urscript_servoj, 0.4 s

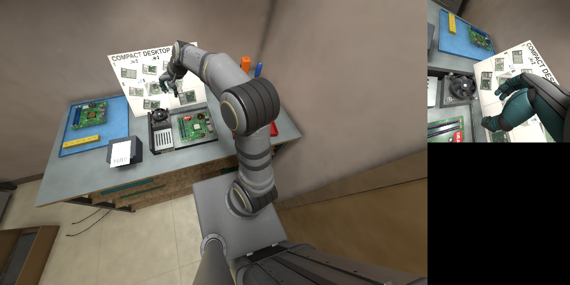R joints -13 18 1 87 25 44 -42, 540 184 197, 1 1 -100, 74 67 1, 44, tips 13 11 104, 18 68 106, 3 68 106. Torso joints 472. Base. Camera 4 141 628, 48 -14 -86, -28 -96 0
servoj([-0.2268, 0.3125, 0.0162, 1.5220, 0.4336, 0.7597, -0.7268])
rq_move(115)
set_thumb([0.013, 0.011, 0.104])
set_index([0.018, 0.068, 0.106])
set_middle([0.003, 0.068, 0.106])
set_torso([0.472])
set_base([0.000, 0.000, 0.0000])

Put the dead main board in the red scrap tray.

servoj([-0.2231, 0.3142, 0.0221, 1.5255, 0.4321, 0.7538, -0.7267])
rq_move(116)
set_middle([0.003, 0.068, 0.105])
set_torso([0.429])
